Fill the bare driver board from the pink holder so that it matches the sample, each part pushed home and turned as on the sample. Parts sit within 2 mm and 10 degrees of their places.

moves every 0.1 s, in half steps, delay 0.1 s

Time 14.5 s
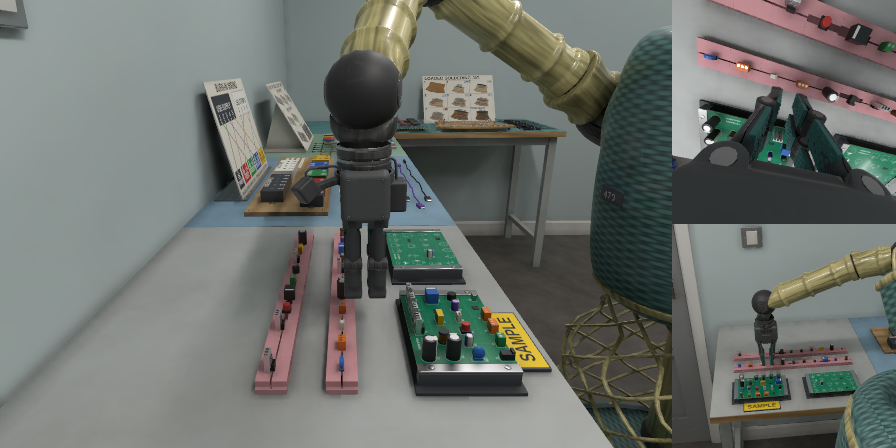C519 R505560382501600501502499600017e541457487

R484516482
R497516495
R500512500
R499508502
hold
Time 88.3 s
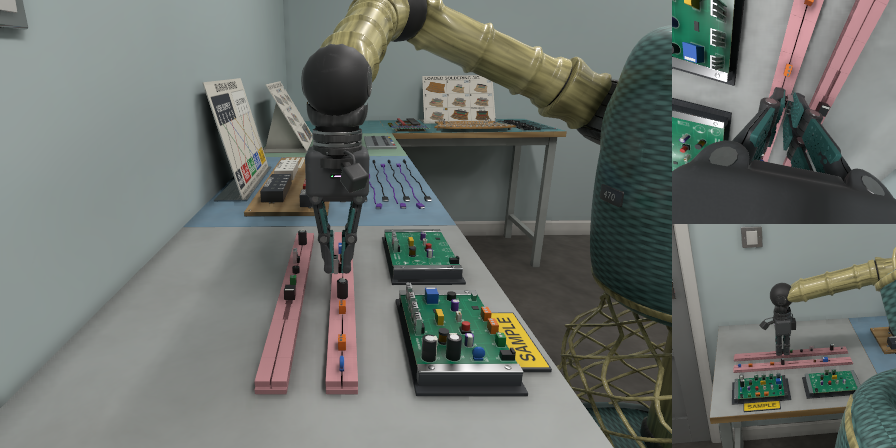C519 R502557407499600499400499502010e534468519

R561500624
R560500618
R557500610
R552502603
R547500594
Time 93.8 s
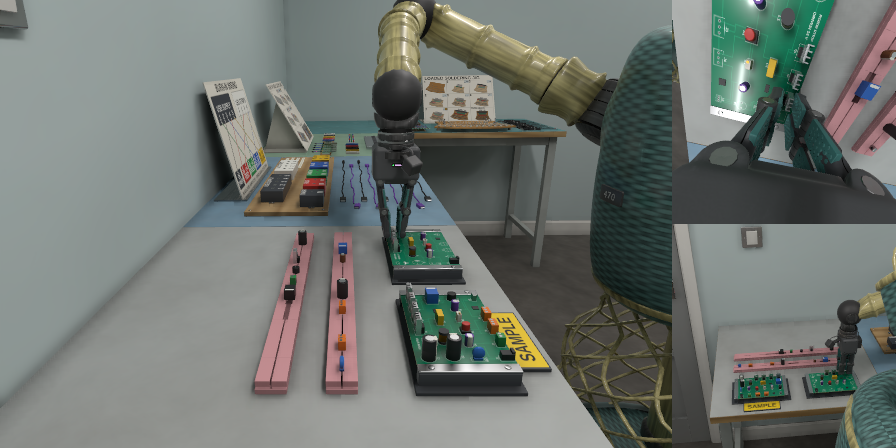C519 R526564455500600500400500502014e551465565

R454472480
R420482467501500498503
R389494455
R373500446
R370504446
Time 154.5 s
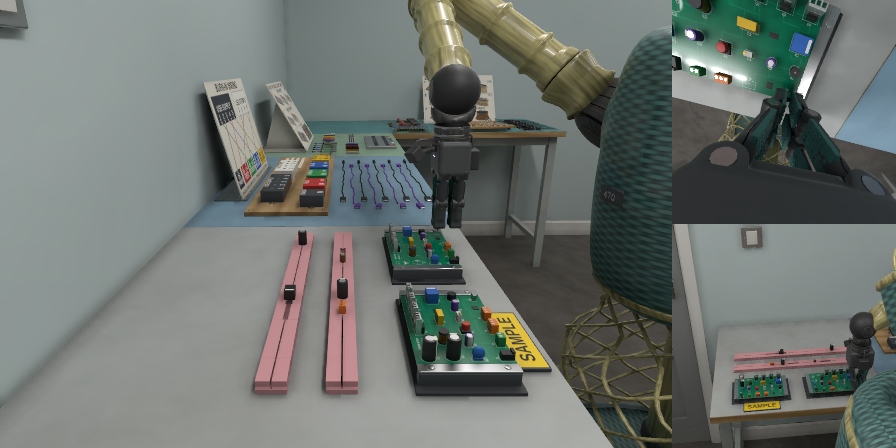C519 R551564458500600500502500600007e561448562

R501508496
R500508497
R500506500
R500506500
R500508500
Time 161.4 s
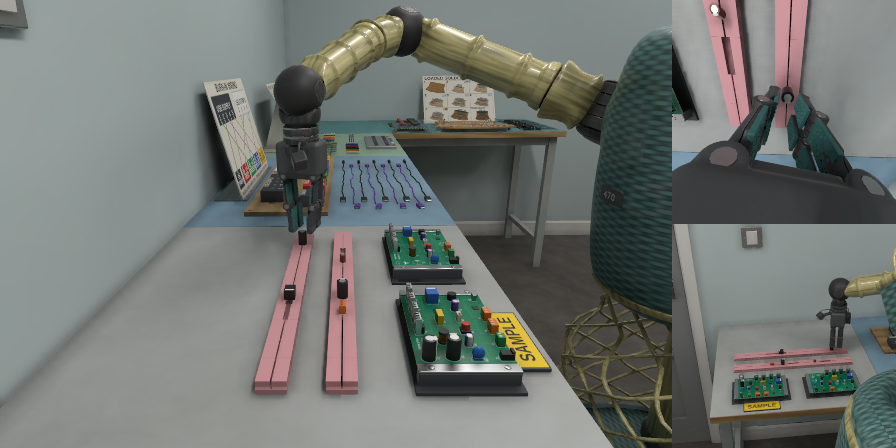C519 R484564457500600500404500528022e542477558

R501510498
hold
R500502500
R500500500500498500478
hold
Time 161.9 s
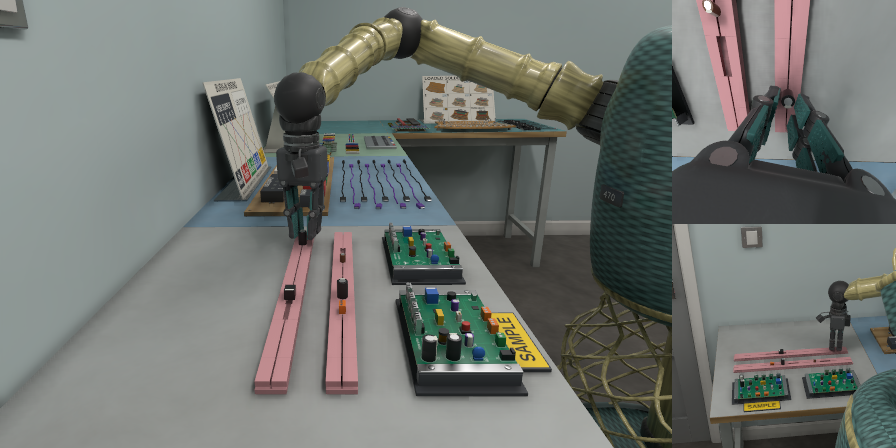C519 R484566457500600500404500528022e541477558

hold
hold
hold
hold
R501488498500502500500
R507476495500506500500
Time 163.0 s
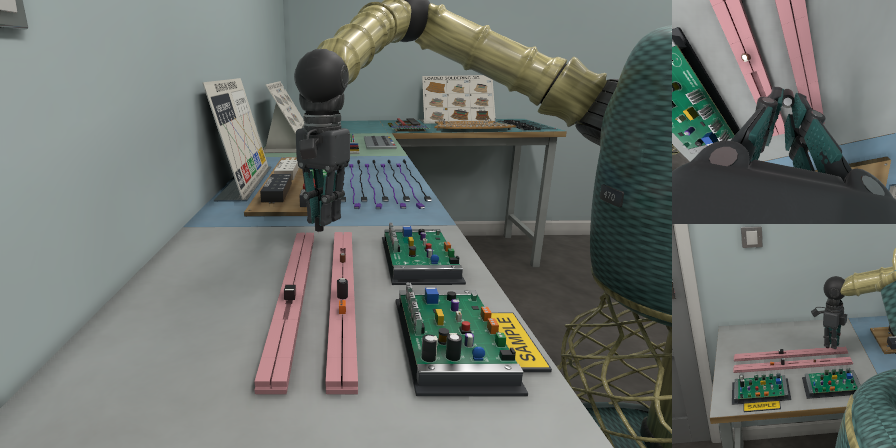C519 R498556447500600500428500569015e545464552

R581490437500582500500
R581496437500582500500
R582502436498584499500
R582504436498586499500
R573510444500576500500
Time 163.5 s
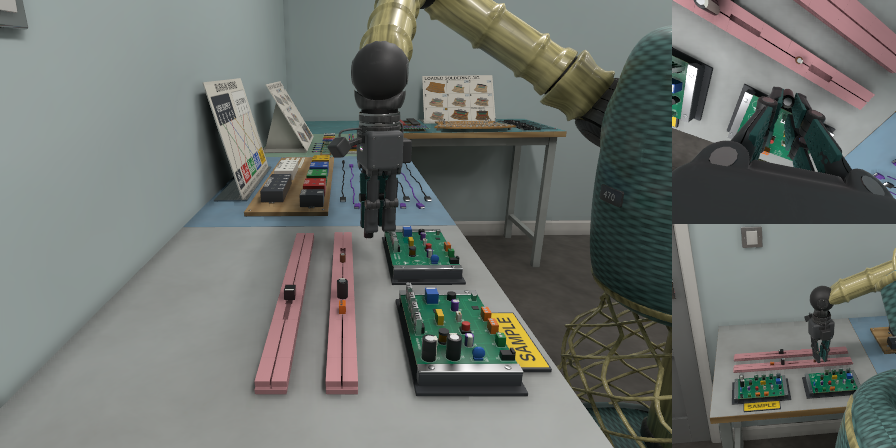C519 R521556430500600500498500600015e549448534

R557514456500558500500
R532520474498536499500
R511520491
R501518498
R500512500
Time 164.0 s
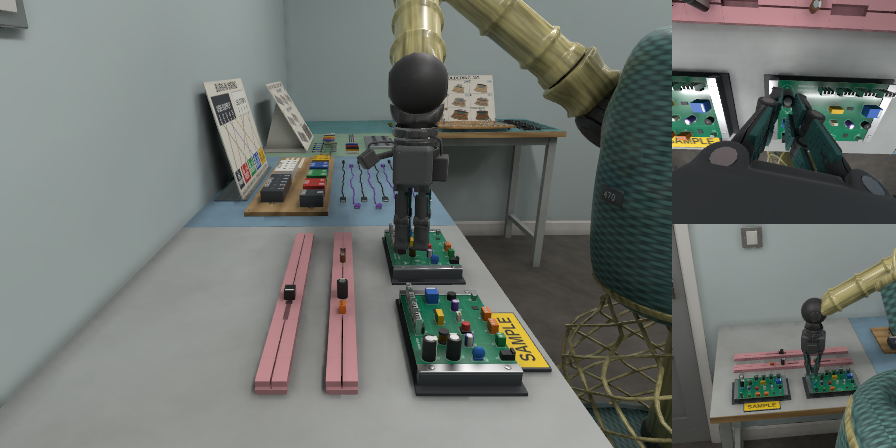C519 R529561424501600500527500596015e551443525

R501506498
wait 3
R500500500
hold
hold
R499502502
R500506503
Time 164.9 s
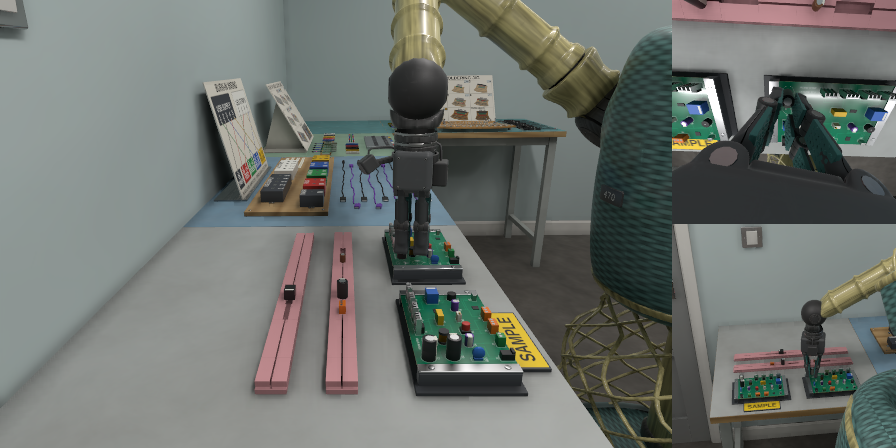C519 R529562424500600500527500596015e550443525

R500508503
R500506500
R500506500
R500508500
R500508500
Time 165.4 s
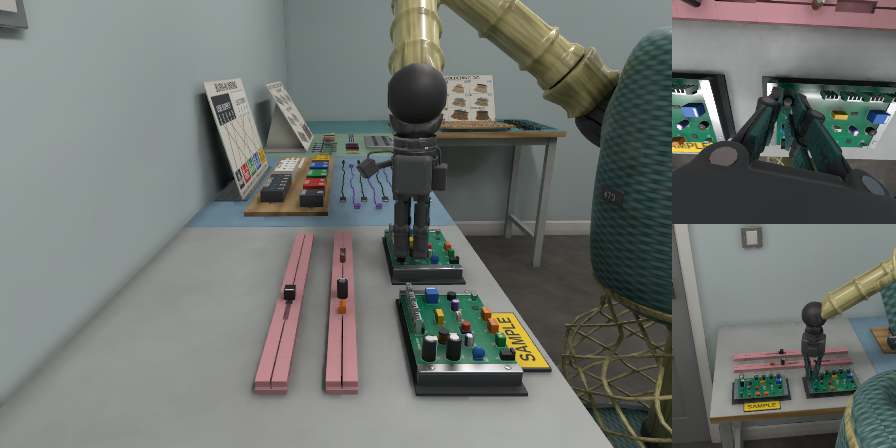C519 R529563424500600500527500596015e550444525

R500508500
hold
R500504500
hold
hold
R500500500
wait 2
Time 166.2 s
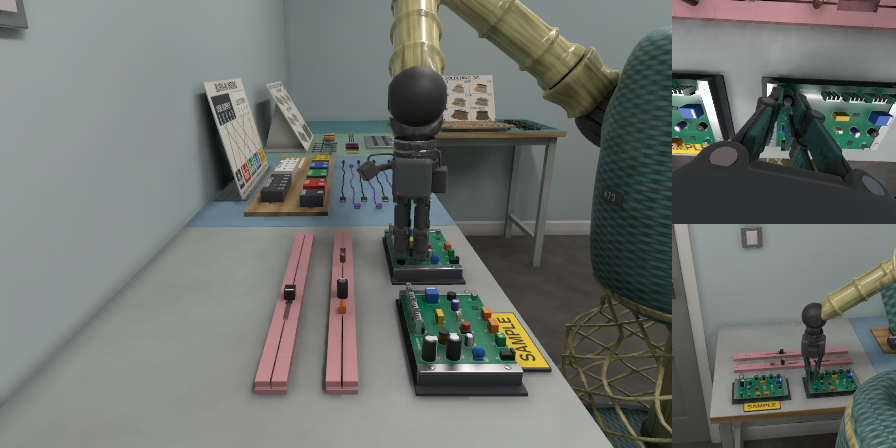C519 R529564424501600500527500596015e549444524

hold
R500500500500500500510
R500502500500500500505
hold
hold
hold
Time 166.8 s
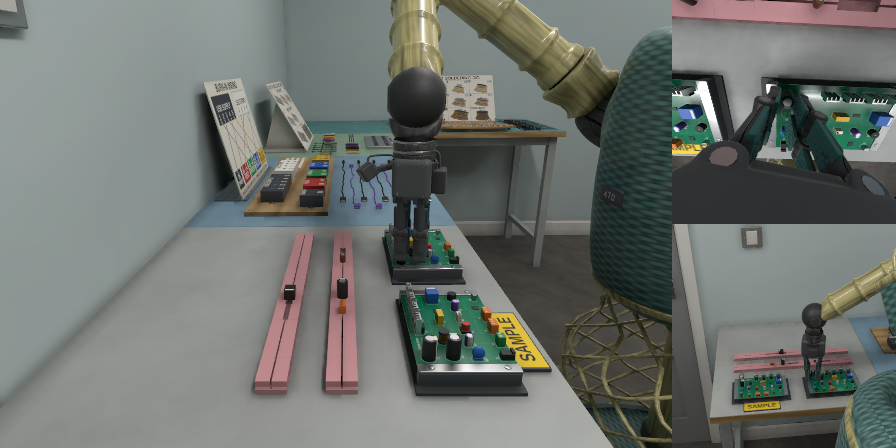C519 R529564424501600500527500596020e549445524

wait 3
R500494500
R500486500
R500476500
R498472499
R491476492500492500500
R478484479500480500503
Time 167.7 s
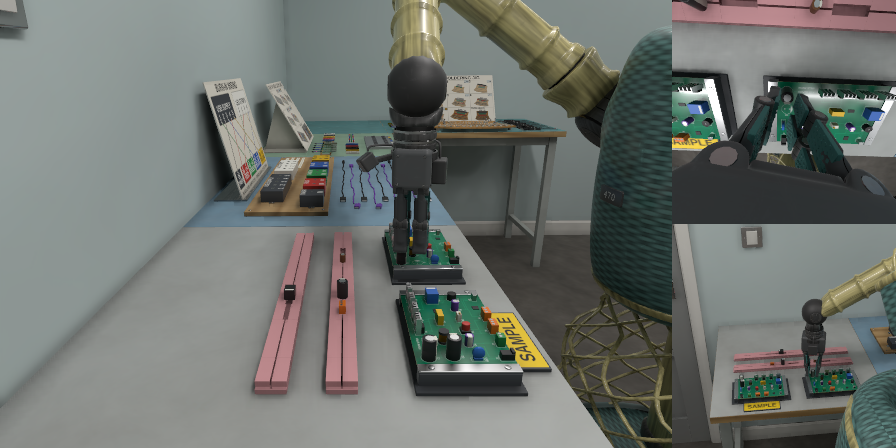C519 R528559424500600500526500596020e551443526

R452492457500458500500
R429498441500438500500
R419504432500428500500
R420508431500426500500
R435510443499440502500
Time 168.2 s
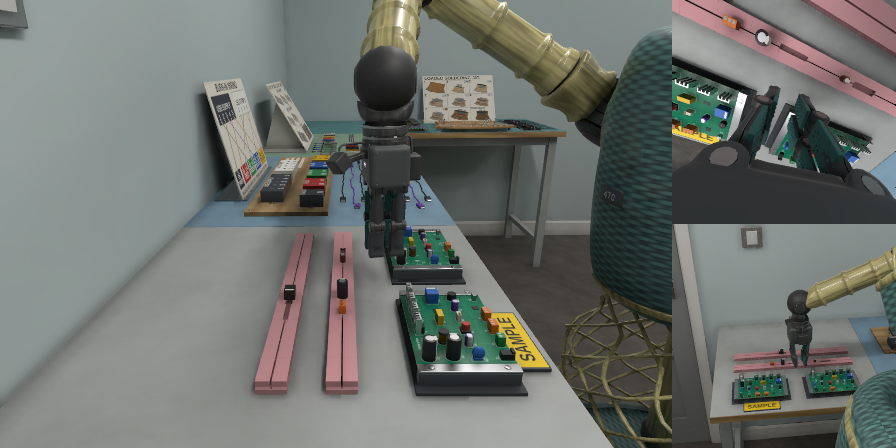C519 R512558410501600500477500597023e539458516

R455512460499458502500
R477510481500478503500
R492510494
R498508499
R500506500499500502500
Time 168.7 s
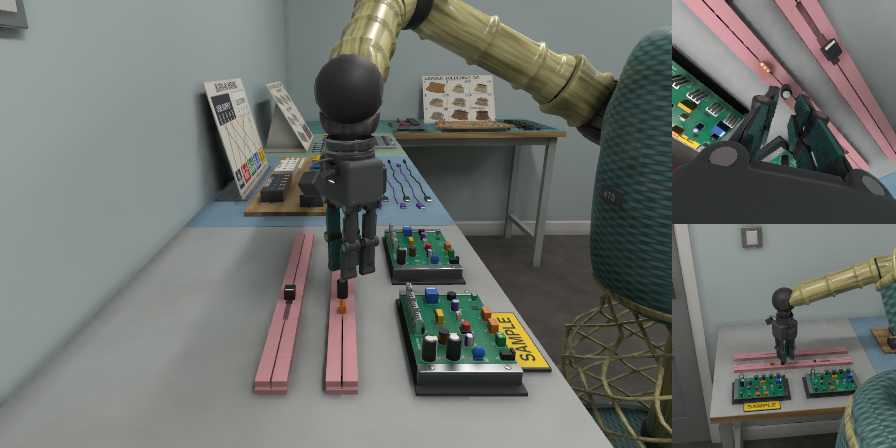C519 R504561403500600501452500588023e535464511

hold
hold
hold
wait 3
R501504498
R501508498
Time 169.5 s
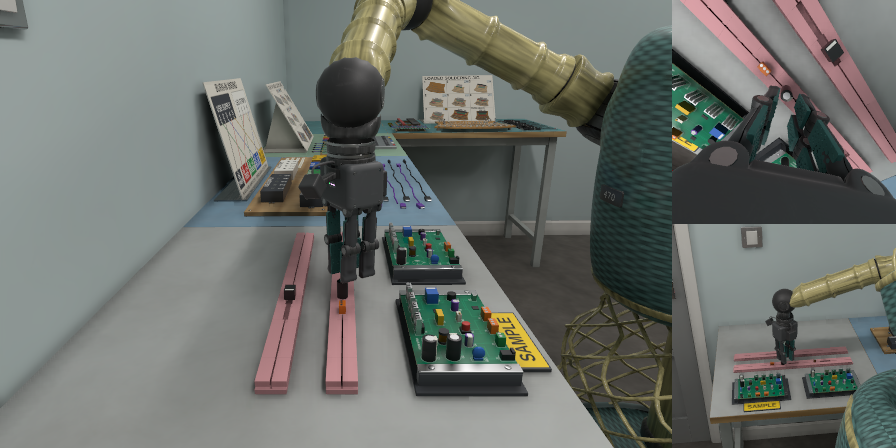C519 R503561402500600500452500588023e535464511

R501512498
R500512500
R500508500
R500506500
hold
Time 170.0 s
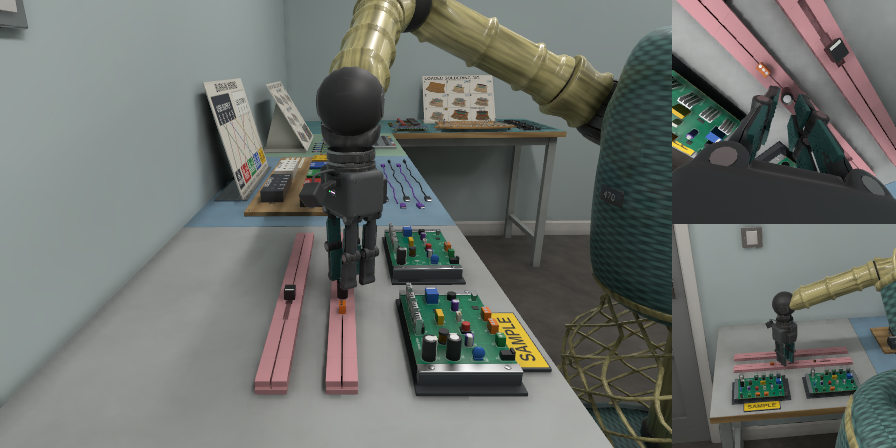C519 R504564402500600500452500588023e535465511

hold
R501498498500500500477
hold
hold
R500500500
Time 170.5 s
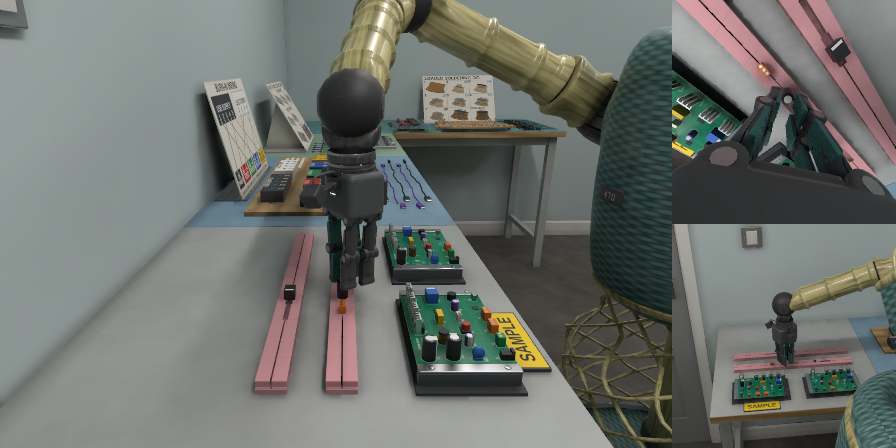C519 R504564402500600500452500588015e535465510

hold
hold
R500488500
R500476500
R502462501
R506458505
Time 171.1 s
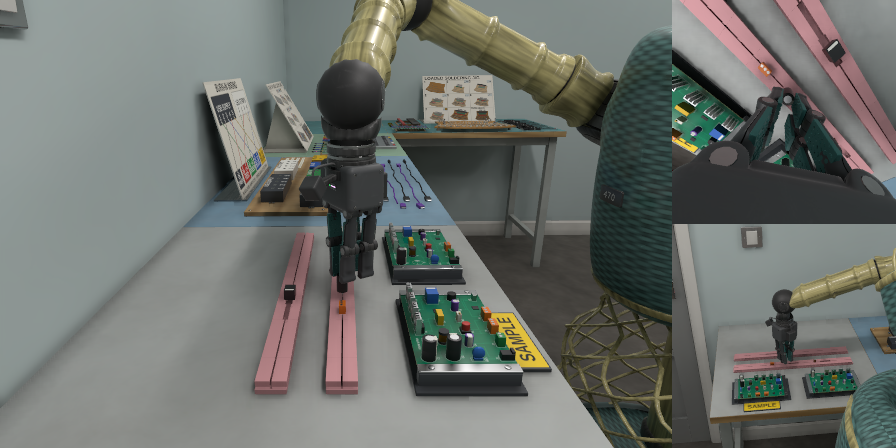C519 R504559402500600500452500588015e536463511

R527462520
R550470539
R573482556
R589494569
R594502571500498497500
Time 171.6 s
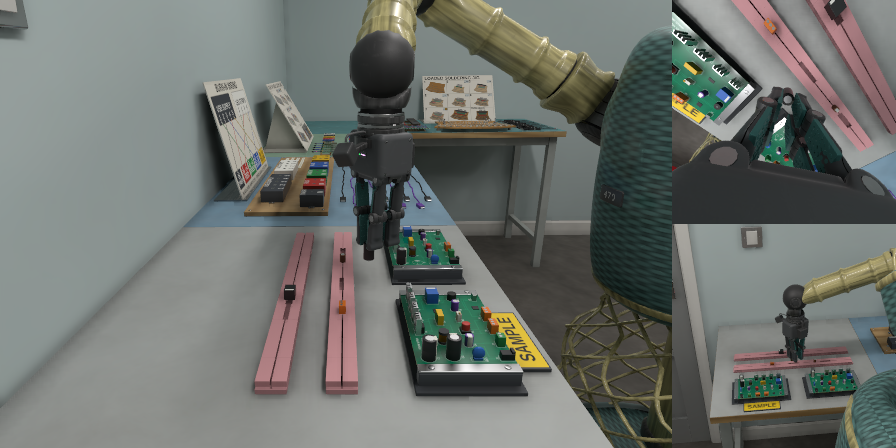C519 R519553414499600500452500587015e542455525

R590504567
R572508555
R547510537
R524514518
R508514506
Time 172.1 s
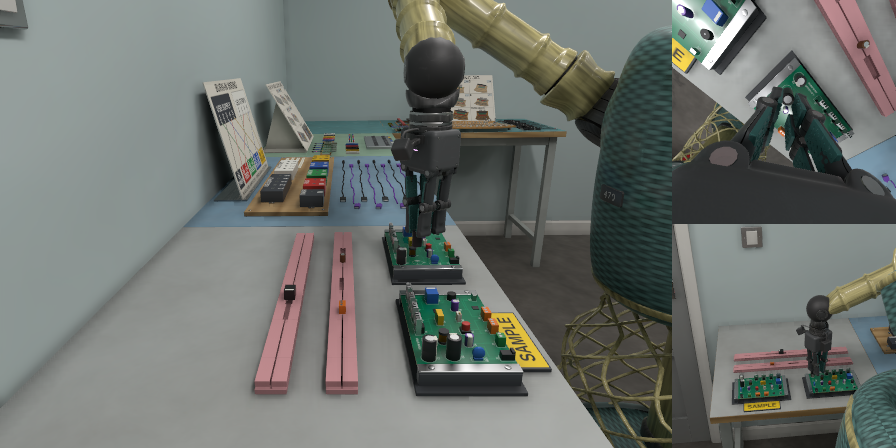C519 R535555427500600499451500587015e547451537

R500514500
R500514500
R500514500
R501512498
R501508498
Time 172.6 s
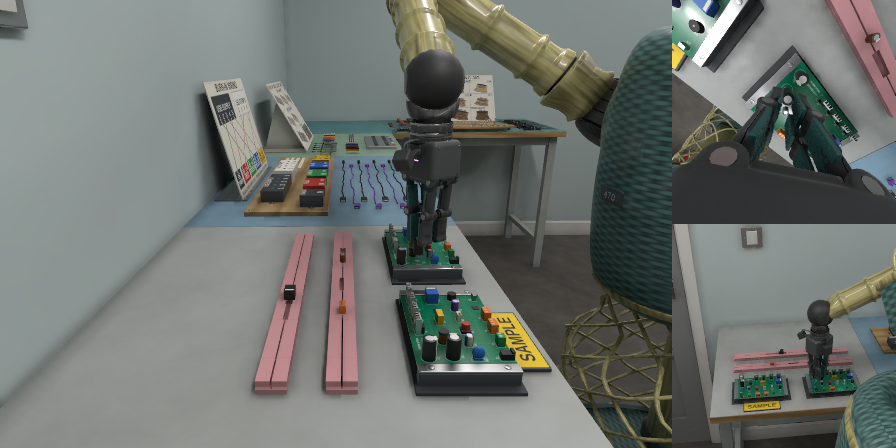C519 R535559427500600500451500587015e546453536

R500506500
hold
hold
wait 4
R500502500
R500504500
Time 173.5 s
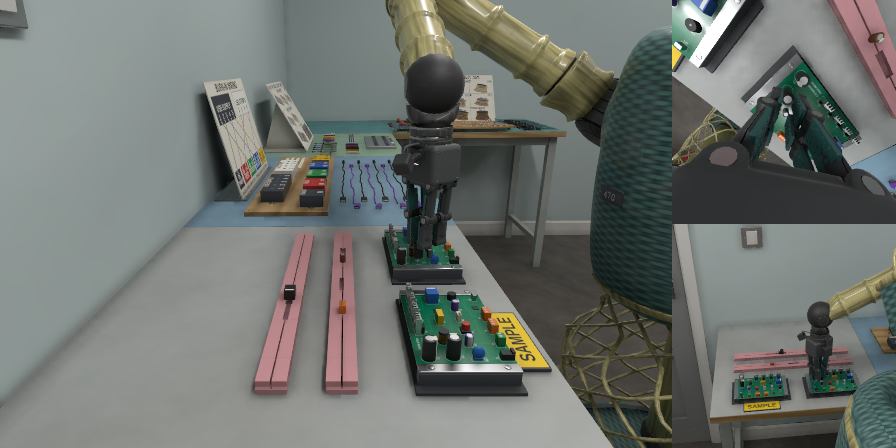C519 R535560427500600500451500587015e546453536

R501504498
R501504498
R500506500
R500508500
R500508500
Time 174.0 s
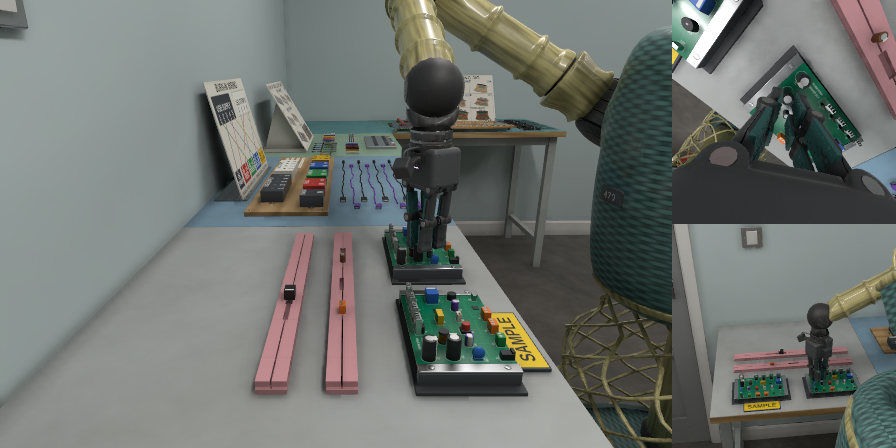C519 R535562427500600500451500587015e545454535

R500506500
hold
R500502500
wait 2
R500502500500500500510
R500502500500500500505
hold
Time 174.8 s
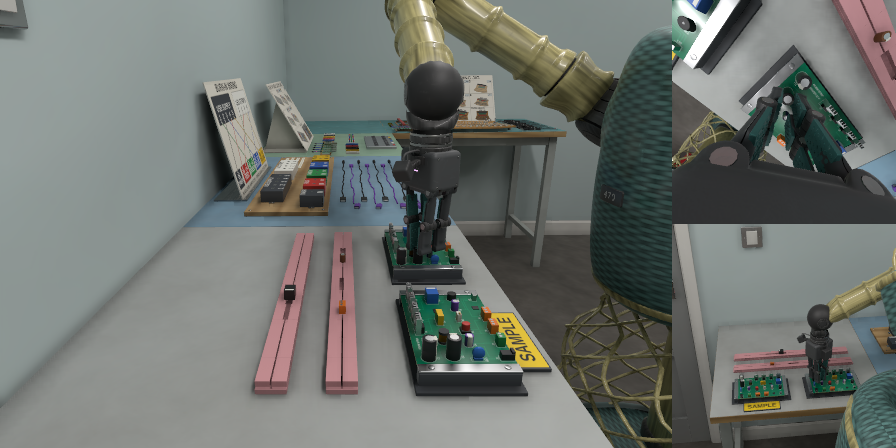C519 R535563427500600500451500587021e545454535

hold
R501498498
hold
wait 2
R500496500
R500492500
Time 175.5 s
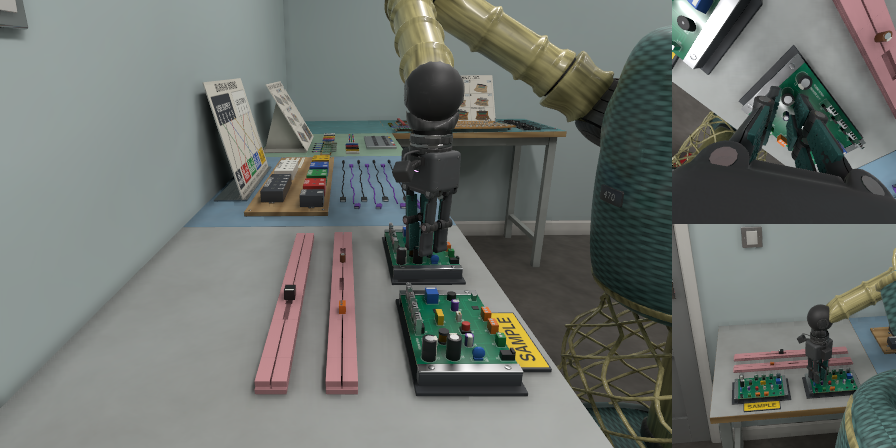C519 R535562427500600500451500587020e545454535

R498488499
R494488492500494500500
R471490473500474500500
R446492450500454500495
R419496425500434500500
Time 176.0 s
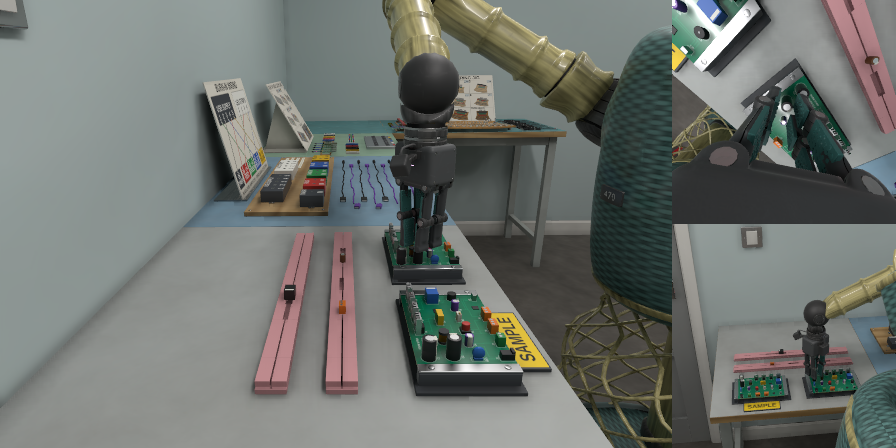C519 R529559421500600500435501576020e542457532

R405500411500420500500
R400506404500414500500
R401508407499416502500
R419512425499432502500
R444516448499452504500
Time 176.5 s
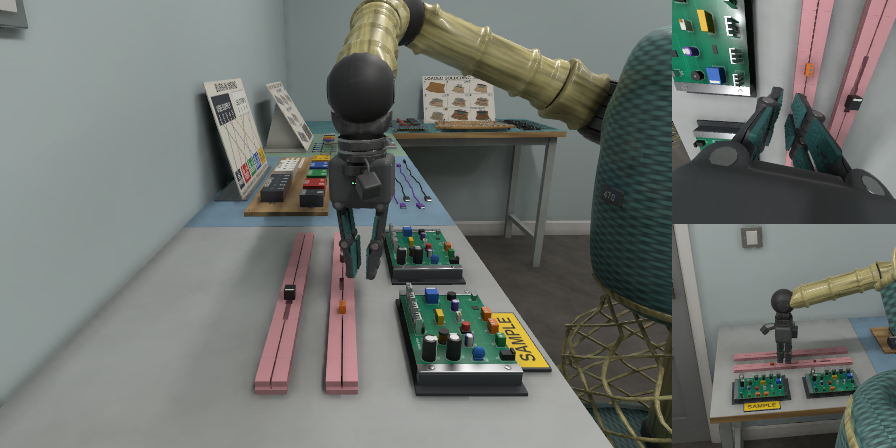C519 R504561398502600501401502514015e531475511

R472516471499474504500
R492514491
R500512500499498502500
R500508500
R500504500
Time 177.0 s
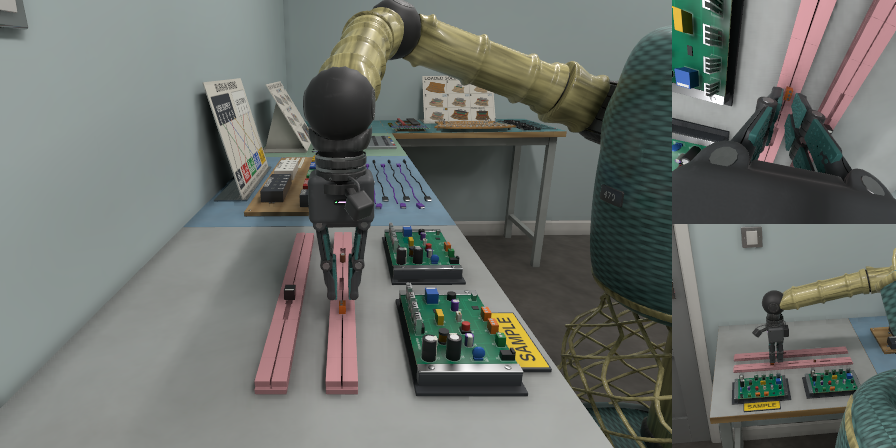C519 R500564394500600500400500501015e529479507

hold
hold
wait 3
R500504500
R500510500
R498514499
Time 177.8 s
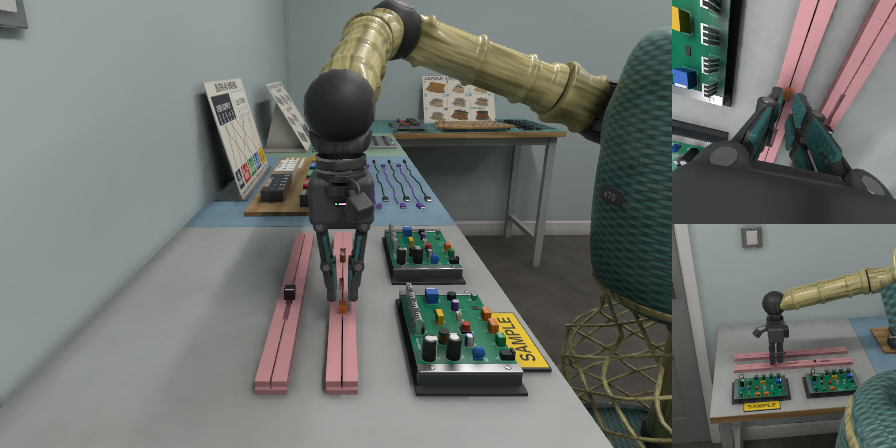C519 R500565394500600500400500502015e529479507

R500514497
R501510498
R502508501
hold
hold
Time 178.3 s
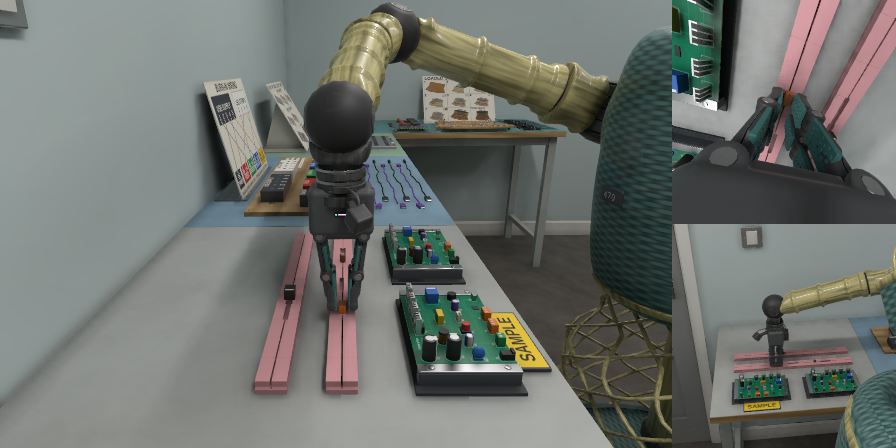C519 R500568394500600500400500502015e528481507

R500500500500500500485
hold
hold
hold
hold
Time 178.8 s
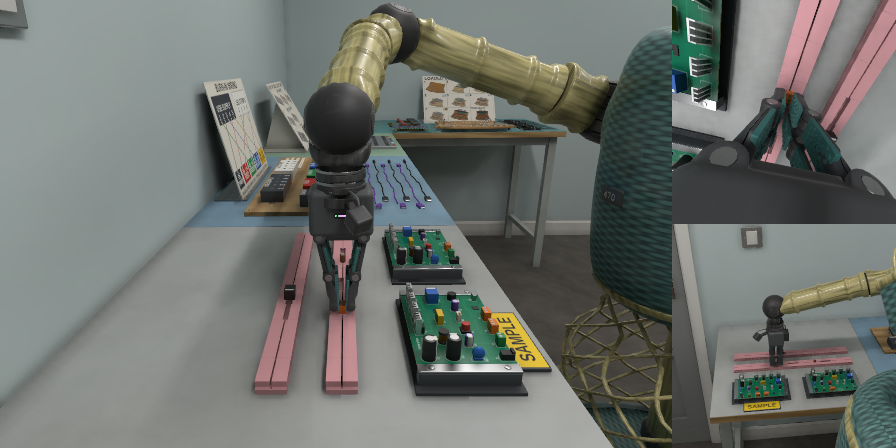C519 R500568394500600500400500502008e528481507

hold
R501488498
R503476503
R514462517
R530456533
R547460553
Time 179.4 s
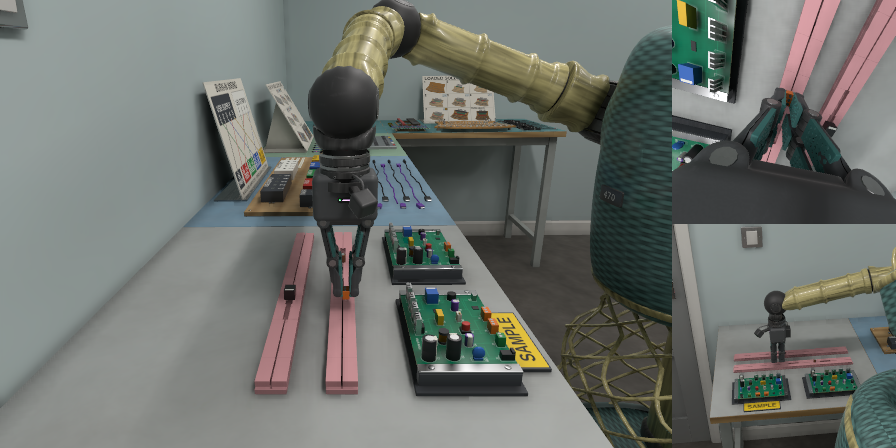C519 R503561398500600500400500502008e530476511

R560472571
R572484586
R580494595
R586500600
R590500601
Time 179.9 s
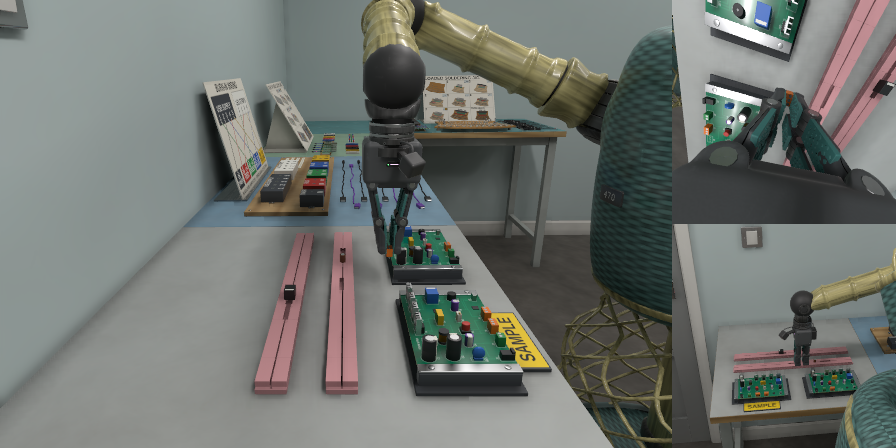C519 R523557421499600499400499502008e538468536

R587500599
R581500593
R571504583e536502582
R560508571
R546516551
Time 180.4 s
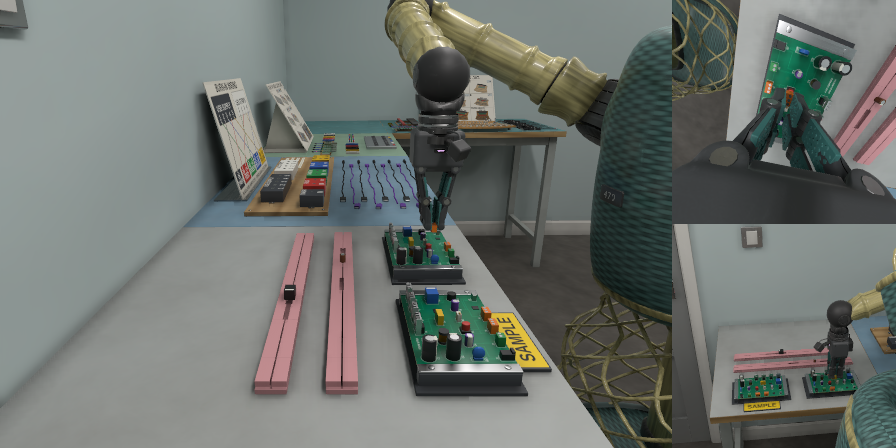C519 R543558445499600499400499501008e548466560

R528520532
R513520513
R505520504
R502516501
R500510500
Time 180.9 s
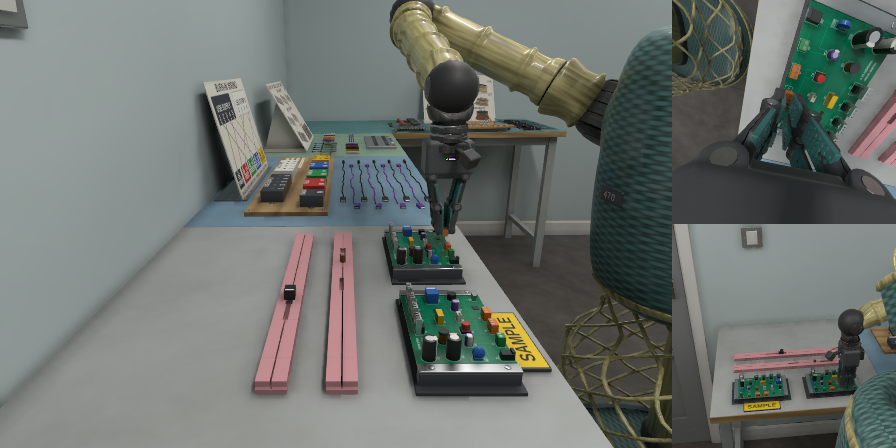C519 R547563449500600500400500502008e549468564

hold
R500502500
hold
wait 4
R500502497
R501506496
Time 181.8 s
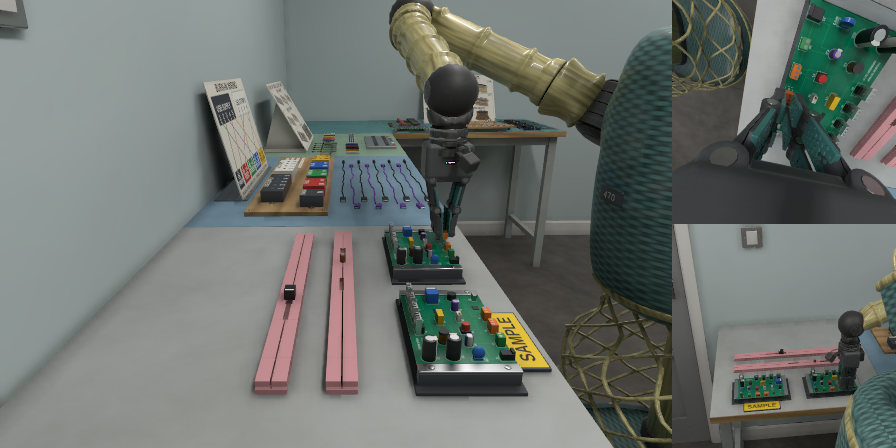C519 R547564449500600500400500502008e548468563

R500508497
R500506500
R500506500
R501508498
R501508498
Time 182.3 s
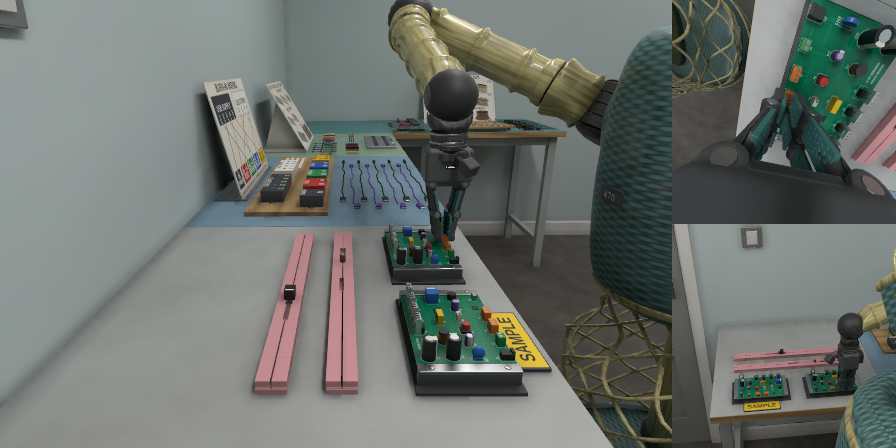C519 R547566449500600500400500502008e547469562

R501506498
hold
hold
R500500500
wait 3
R501500498500500500510
R501502498500500500504
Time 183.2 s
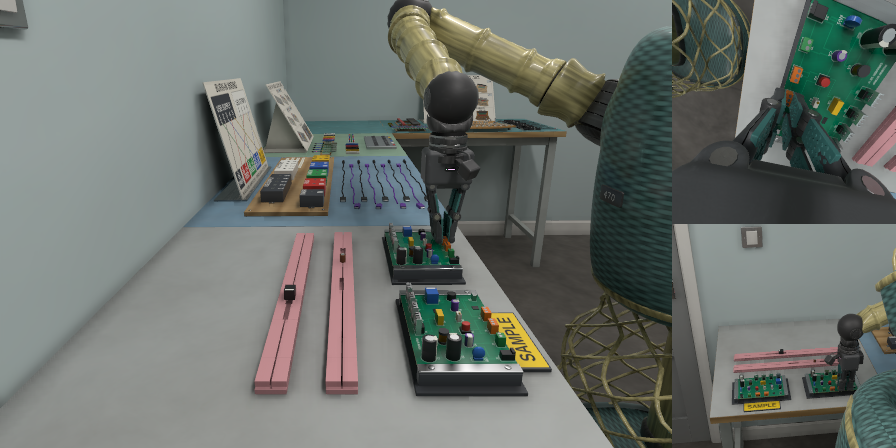C519 R547566449500600500400500502008e547469562

hold
hold
R498500499
hold
hold
hold
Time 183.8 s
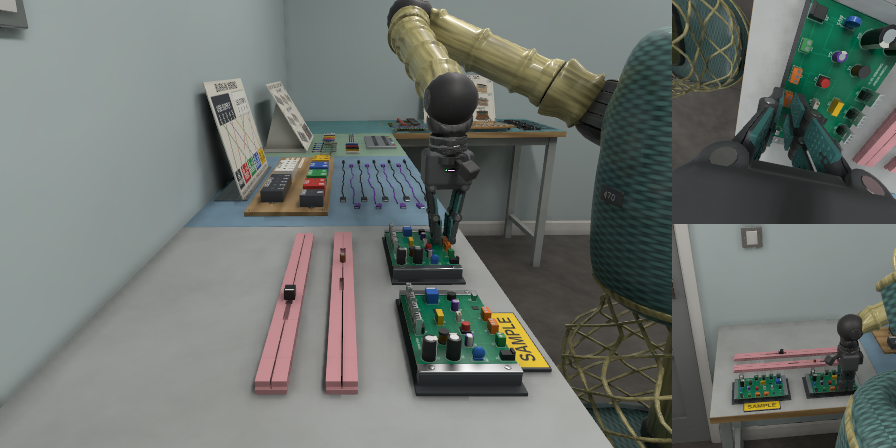C519 R547567449500600500400500502012e547469562

R500488500
R500476500
R501464498
R500454497
R495440493
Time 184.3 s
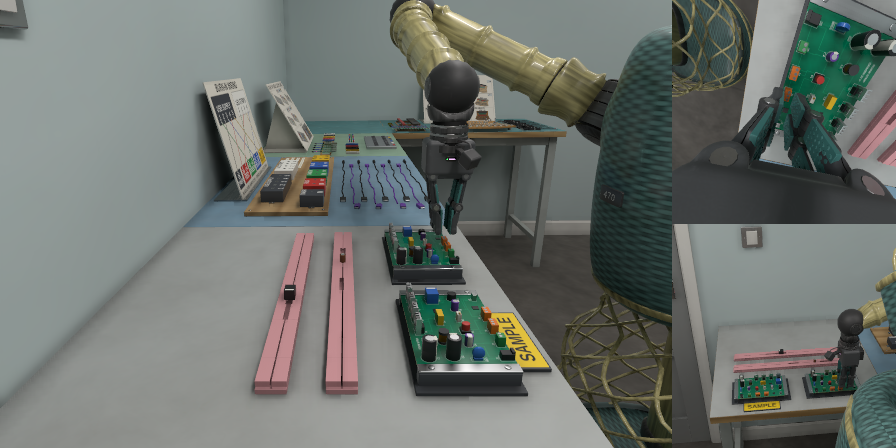C519 R547559449500600500400500502012e550466563

R486424486500500500540
R475412474501500498540
R465406463500500500540e506468477
R461406460500500500540e503470471
R462410461500500500540e503470466
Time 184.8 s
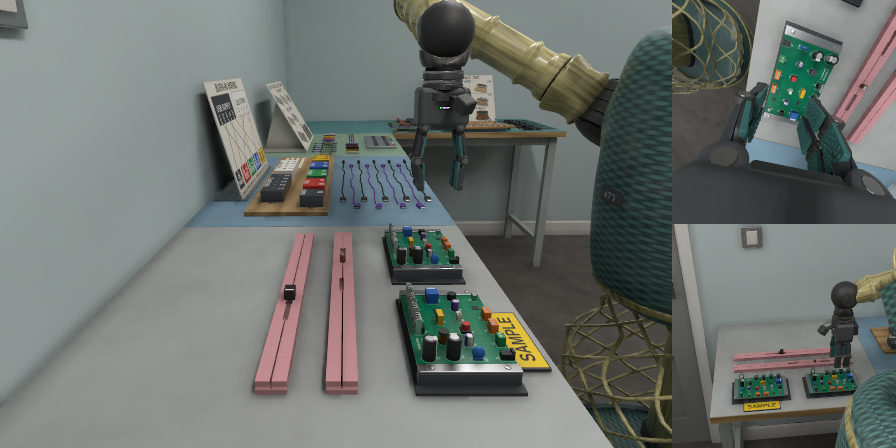C519 R540536442500600500400500502066e553457559

R472428468500500500540
R480452478500500500529
R489476488
hold
hold
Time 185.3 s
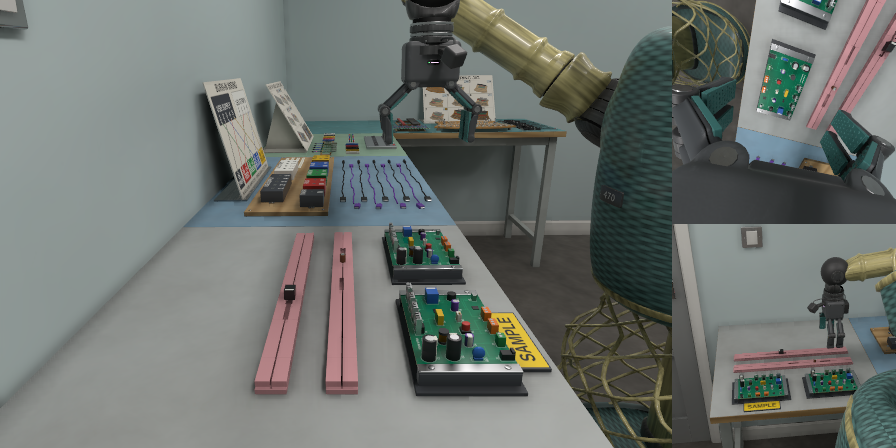C519 R535524436500600500400500502112e553453554

hold
hold
hold
hold
hold
